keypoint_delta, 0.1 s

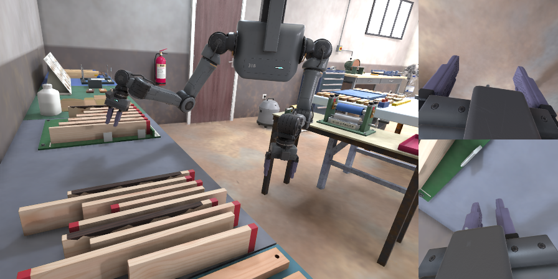R -420 361 1086, -28 95 -15, 96 28 -3, 26. L 317 463 892, 0 100 0, -100 0 7, 94. Base. Camera 489, 3 35 93, 100 -7 0

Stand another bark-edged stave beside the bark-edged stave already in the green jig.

R526502471492493490489499504 L500500500 B500500500
